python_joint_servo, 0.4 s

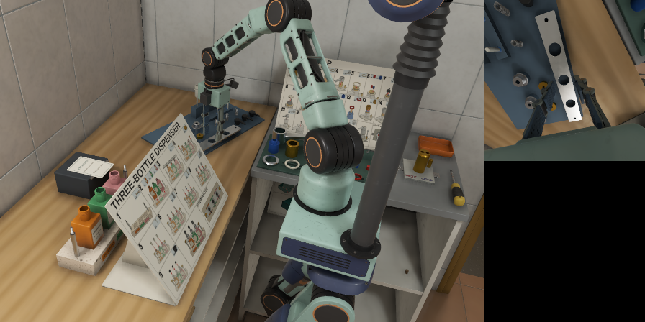R joints 49 45 15 88 -15 48 -98, 466 -348 908, 0 0 -100, -94 35 0, 45. Torso joints 391. Base. Camera -11 902 1722, 23 -79 -57, -95 -32 7
arm.servo_j([0.859, 0.790, 0.270, 1.542, -0.253, 0.841, -1.714])
arm.gripper.move(0.045)
torso.move(0.391)
base.move(0.000, 0.000, 0.000)

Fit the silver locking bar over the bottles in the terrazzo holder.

arm.servo_j([0.855, 0.809, 0.264, 1.541, -0.257, 0.821, -1.708])
